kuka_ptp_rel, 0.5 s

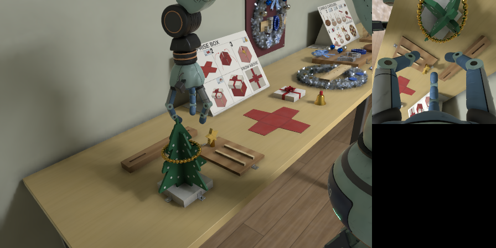R joints 18 19 111 4 43 9, 419 -134 968, 1 1 -100, 87 -50 0, 53, tips 0 -39 147, 28 17 147, -27 16 147. Torso joints 282. Base. Camera 273 562 1309, 20 -87 -46, -98 -18 -10

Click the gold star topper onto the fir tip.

PTP_REL {A1 11.41, A2 8.76, A3 -1.91, A4 2.88, A5 -6.10, A6 -9.07}
GRIP(35.5)
SET_thumb({thumb_x 0.0, thumb_y 6.3, thumb_z -1.6})
SET_index({index_x -9.2, index_y -5.3, index_z -2.8})
SET_middle({middle_x 8.9, middle_y -5.2, middle_z -2.4})
